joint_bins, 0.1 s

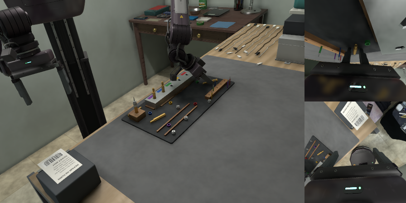R joints 10 -4 -24 113 2 -114 32, 460 -53 221, 16 7 -99, -16 -98 -10, 110. L joints 52 75 -103 96 -52 -53 -162, 305 553 22, 5 64 -77, -100 8 0, 24. Torso joints 835. Base. Camera 1133 91 539, -82 20 -54, 31 94 -13

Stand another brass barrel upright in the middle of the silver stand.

128 128 128 128 128 128 128 255 128 128 128 128 128 128 128 1 128 128 128 128
